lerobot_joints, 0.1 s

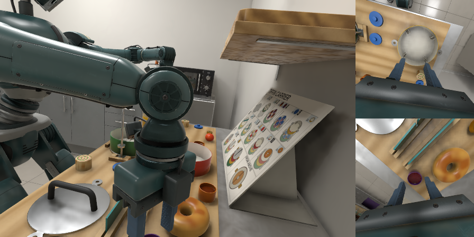R joints 92 39 -102 52 -82 82 -138, 597 -368 886, 0 0 -100, 50 86 0, 51. L joints 101 63 -96 108 96 -93 44, 434 303 964, 0 0 -100, 0 100 0, 49. Torso joints 353. Base. Camera 650 -600 1127, -14 96 -26, 98 18 11
{"right_j1.pos": 91.7, "right_j2.pos": 39.5, "right_j3.pos": -101.8, "right_j4.pos": 52.1, "right_j5.pos": -82.3, "right_j6.pos": 82.4, "right_j7.pos": -137.8, "right_grip.pos": 47, "left_j1.pos": 101.4, "left_j2.pos": 63.2, "left_j3.pos": -95.9, "left_j4.pos": 107.5, "left_j5.pos": 95.9, "left_j6.pos": -92.5, "left_j7.pos": 44.2, "left_grip.pos": 45, "t1.pos": 352.5, "forward.pos": 0.0, "left.pos": 0.0, "turn_left.pos": 0.0}

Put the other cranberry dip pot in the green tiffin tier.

{"right_j1.pos": 91.3, "right_j2.pos": 39.4, "right_j3.pos": -101.9, "right_j4.pos": 52.2, "right_j5.pos": -82.4, "right_j6.pos": 81.9, "right_j7.pos": -137.6, "right_grip.pos": 47, "left_j1.pos": 101.4, "left_j2.pos": 63.1, "left_j3.pos": -95.9, "left_j4.pos": 107.5, "left_j5.pos": 95.9, "left_j6.pos": -92.5, "left_j7.pos": 44.3, "left_grip.pos": 45, "t1.pos": 352.5, "forward.pos": 0.2, "left.pos": 0.0, "turn_left.pos": 0.0}
